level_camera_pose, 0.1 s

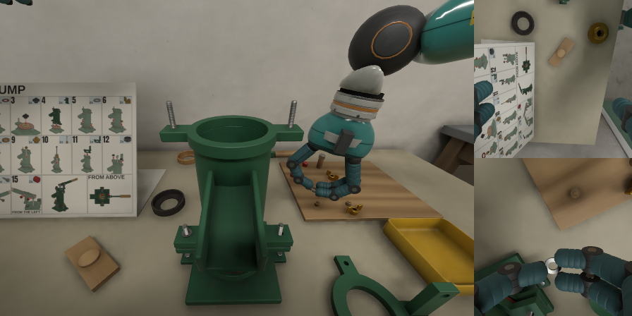R 146 217 250, -14 99 1, 91 13 -40, 5, tips 0 -13 129, 12 9 131, -12 9 131. L -257 -71 194, -1 100 1, 2 1 -100, 114, tips 0 67 146, 12 -65 147, -12 -65 147. Base. Head 0 30. Camera 310, 0 50 87, 100 0 0
R537554313486599501591513460005t500500500i500500500m500500500 L436482299499600501502501400114t500500500i500500500m500500500 B500500500 E500500

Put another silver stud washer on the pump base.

R532549301479598500577517439000t500503498i500497499m500498498 Lm500499500
